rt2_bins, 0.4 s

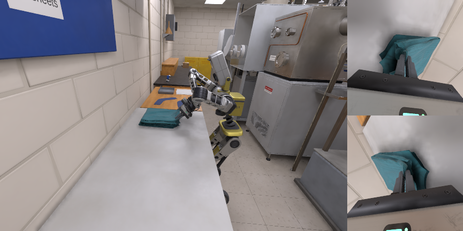R 408 -102 936, 73 2 -69, -69 3 -72, 5. L 422 99 936, 72 -8 -69, 69 -3 72, 5. Base. Camera 414 1322 1501, 3 -91 -41, -100 -5 4

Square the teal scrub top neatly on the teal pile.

0 120 128 122 127 134 128 255 120 128 122 128 132 128 239 128 128 128
